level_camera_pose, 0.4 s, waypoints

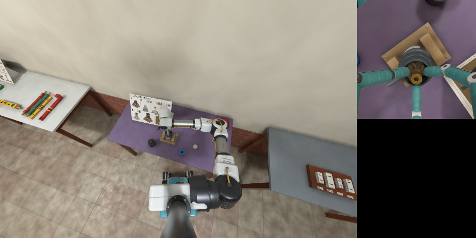R -95 1055 448, 0 100 0, -14 0 99, 27, tips 0 -20 199, 17 10 199, -17 10 200. Base. Camera 1216, 0 88 48, 100 0 0
R476764362500600500486500599027t500500500i500500500m500500500 B500500500

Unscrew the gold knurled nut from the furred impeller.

R476764362500600500575500566015t500507500i496498500m506496500
